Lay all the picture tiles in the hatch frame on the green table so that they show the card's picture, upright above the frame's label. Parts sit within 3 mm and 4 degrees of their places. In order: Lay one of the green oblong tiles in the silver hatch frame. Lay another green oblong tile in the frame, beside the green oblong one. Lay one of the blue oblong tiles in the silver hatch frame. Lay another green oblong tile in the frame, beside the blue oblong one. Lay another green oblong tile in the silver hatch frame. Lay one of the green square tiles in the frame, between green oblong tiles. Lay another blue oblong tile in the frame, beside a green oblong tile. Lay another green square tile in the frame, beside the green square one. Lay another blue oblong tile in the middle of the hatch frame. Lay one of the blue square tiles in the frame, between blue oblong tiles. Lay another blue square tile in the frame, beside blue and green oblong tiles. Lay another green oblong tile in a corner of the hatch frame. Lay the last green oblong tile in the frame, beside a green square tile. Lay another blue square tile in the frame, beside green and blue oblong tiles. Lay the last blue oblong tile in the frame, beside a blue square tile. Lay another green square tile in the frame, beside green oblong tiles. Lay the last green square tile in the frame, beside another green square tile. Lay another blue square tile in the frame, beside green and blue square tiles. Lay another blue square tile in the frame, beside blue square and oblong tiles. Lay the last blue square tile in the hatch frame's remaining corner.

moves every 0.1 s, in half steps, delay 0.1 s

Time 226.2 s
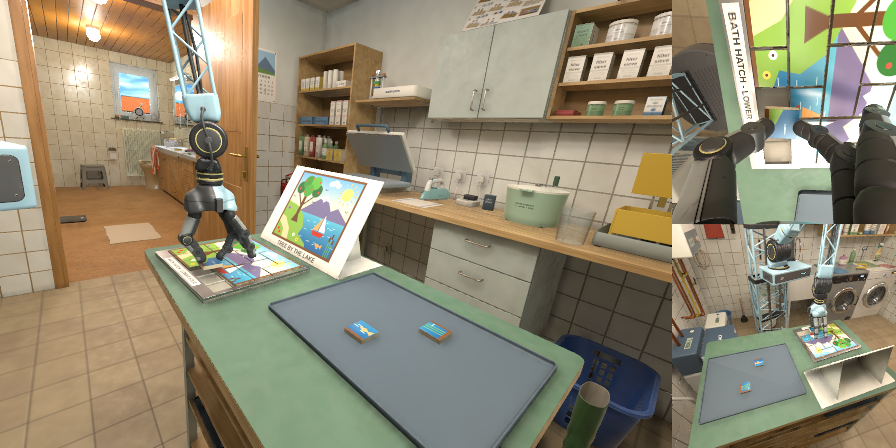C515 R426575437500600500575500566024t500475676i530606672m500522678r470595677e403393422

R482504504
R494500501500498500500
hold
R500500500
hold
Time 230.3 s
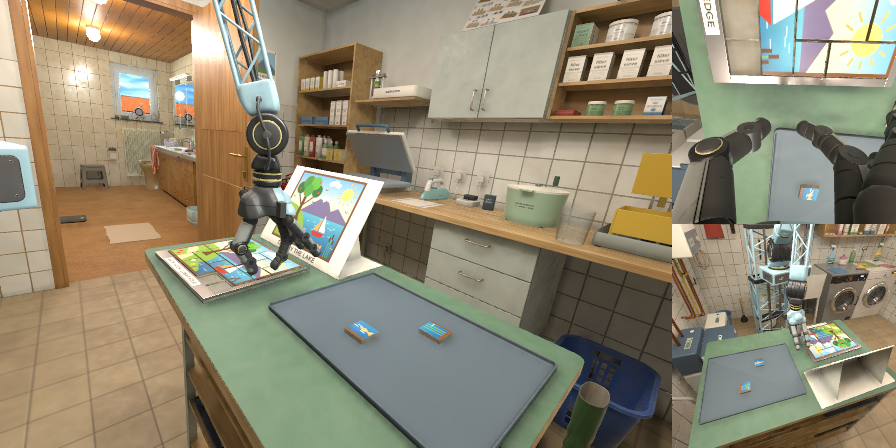C515 R473569410500600500574500567033t500471676i530624657m500527678r470625657e430392400

R608504440e553524472
R610506440500502500500e555528472
R608510440500504500500
R608514440
R606518441500502498500
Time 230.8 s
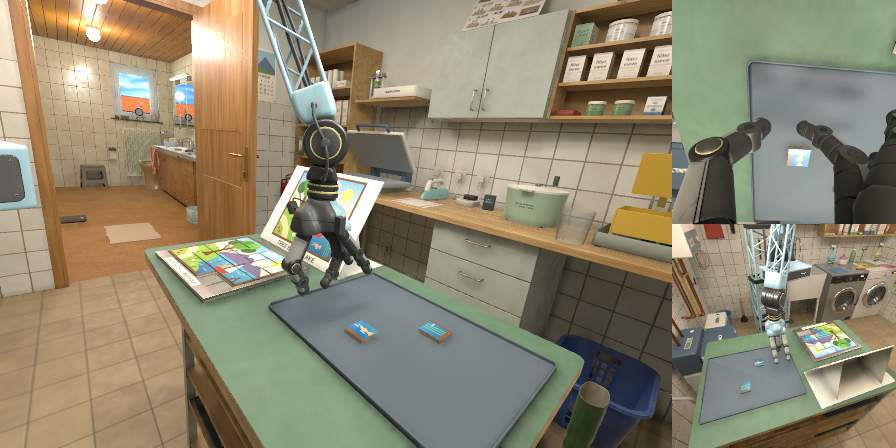C515 R502571394499600500576500565033t500471676i530624657m500527678r470625657e446401391

R595522447500502498500
R581524456
R555520470
R531514483
R513508493
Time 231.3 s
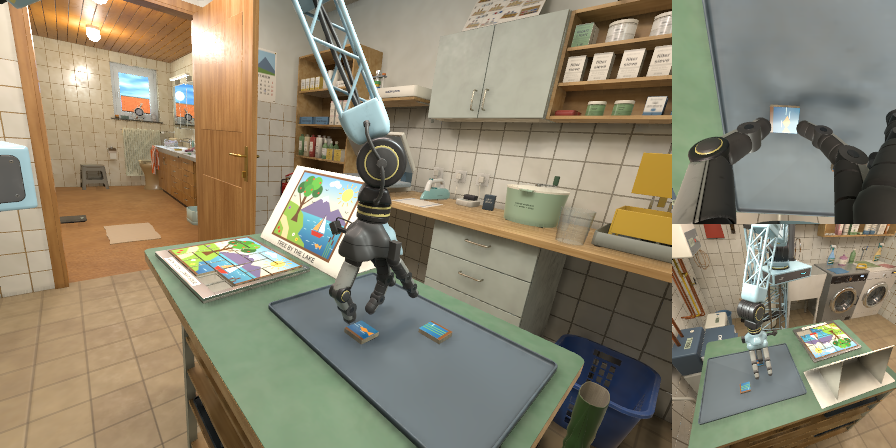C515 R521576384499600500576500565033t500471676i530624657m500527678r470625657e458410385

hold
hold
hold
hold
R500512502500502500500
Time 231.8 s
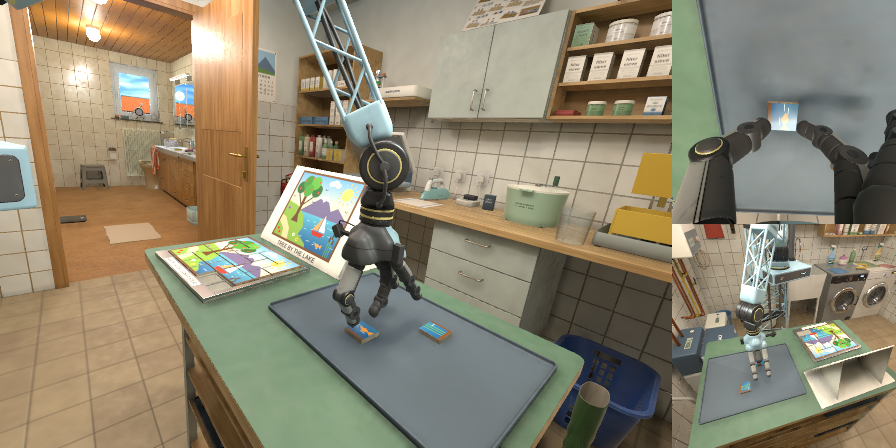C515 R522577383500600500576500565033t500471676i530624657m500527678r470625657e458411385

R500522502
R498526500
R498520500
R500512500
R500506502
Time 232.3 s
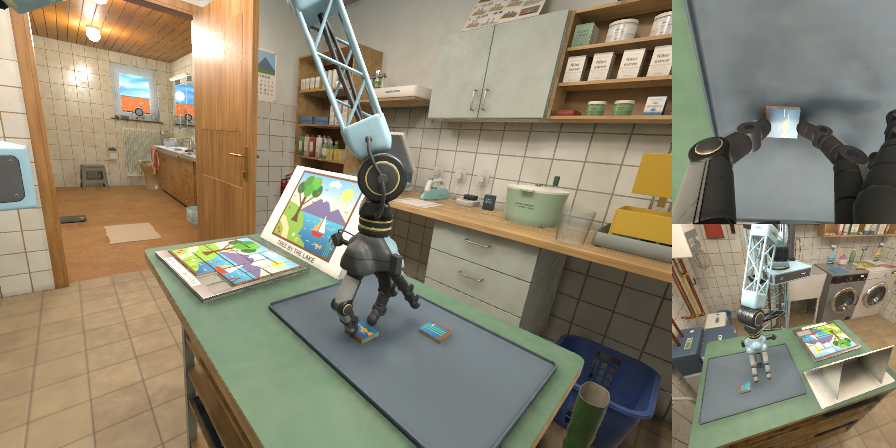C515 R521582384500600500577500564033t500471676i530624657m500527678r470625657e460414385

R500502500
R500502500t500501500m500499500
Rt500505500m500496500
Rt500508500m500492500
Rt500511500m500501500
Rt500503499i500499501m500496499r500499501
Rt500504498i500496504m500490497r500495504
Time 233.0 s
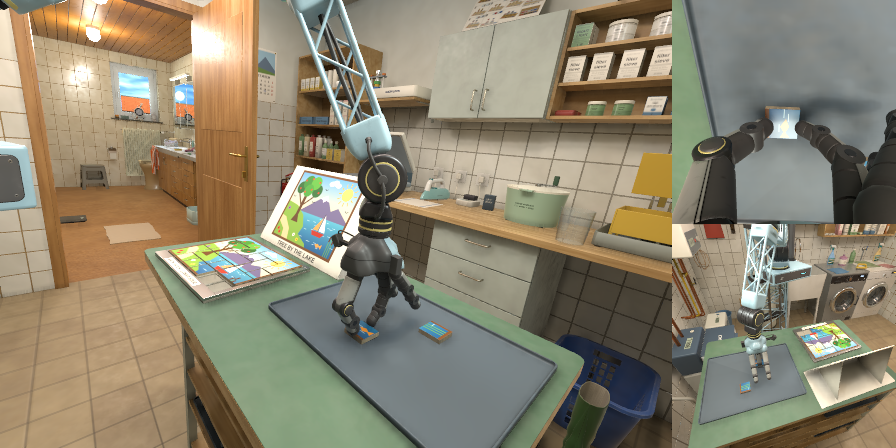C515 R521582384500600500577500564025t500477676i530624657m500525678r470625657e460414386

Rt500505498i500493506m500487497r500493506
Ri500492506m500487497r500493506
Rt500507498i500492506r500492506
Ri500492506r500492506
Ri500492505r500492506
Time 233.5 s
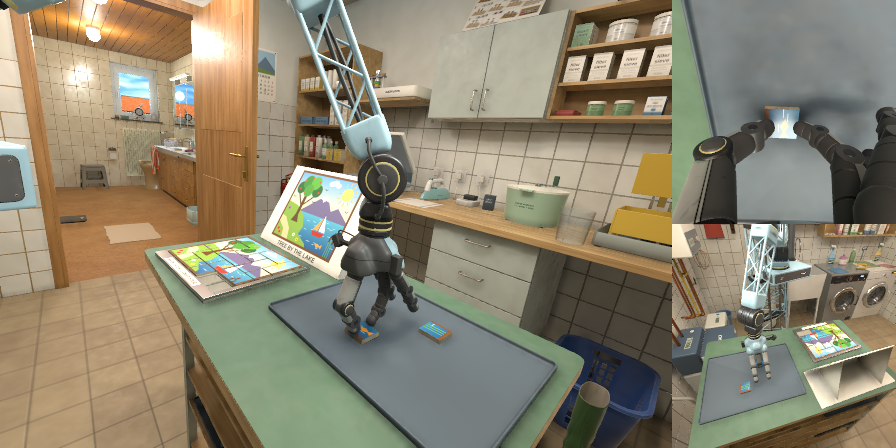C515 R522582384500600500577500564024t500475676i530615664m500522678r470615665e460414385

Ri500492505r500492505
R498498500i500492505r500492505
R498492500i500492505r500493504
R500480500i500492505r500493504
R498472500i500491504r500494503
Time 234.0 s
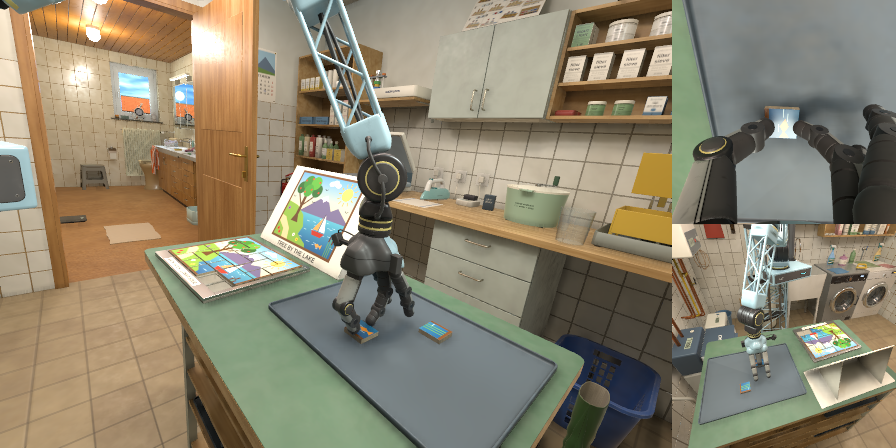C515 R521581384500600500577500564024t500475676i530603672m500522678r470604672e459413385

R485472507
R468476515500498500500i500495502r500496502
R446476526r500496502e463468520
R425478534
R413482545500498500500
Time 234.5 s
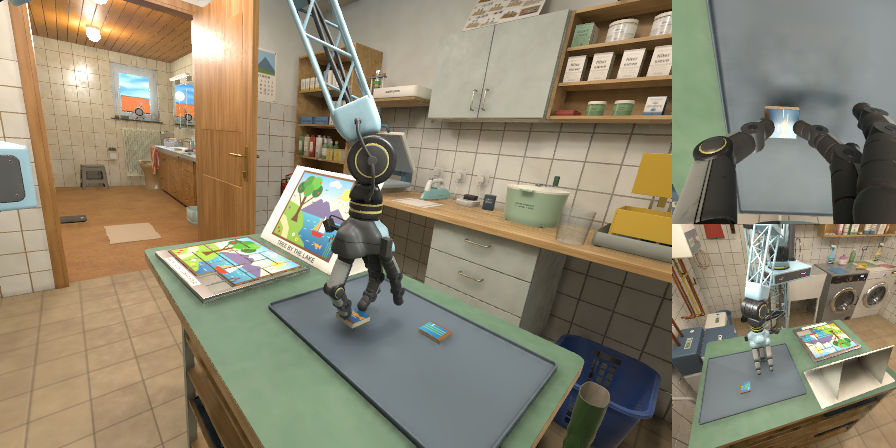C515 R513574388500600500576499565024t500475676i530595676m500522678r470597675e451405388

R410488546
R409492544498498502500
R410492546498498502500
R408494546
R408496546500498500500
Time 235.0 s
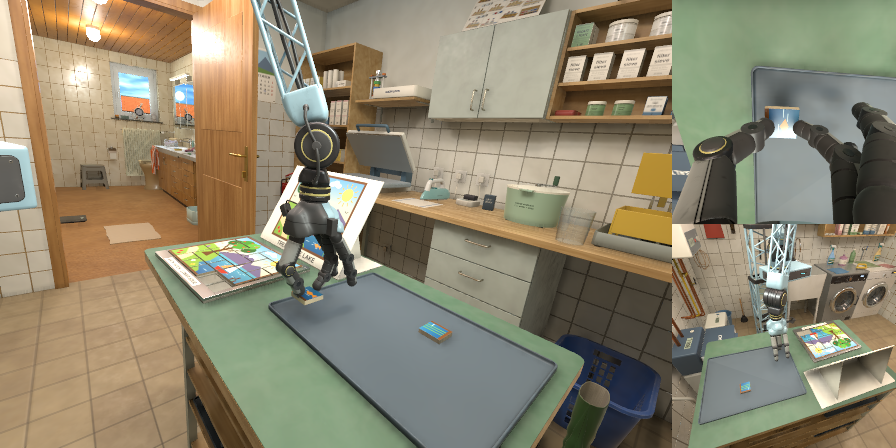C515 R489571400501600500575500566024t500475676i530595676m500522678r470596676e438396395

R410500546500498502500
R410500546500498502500
R409502544500496502500
R407502544
R409504544
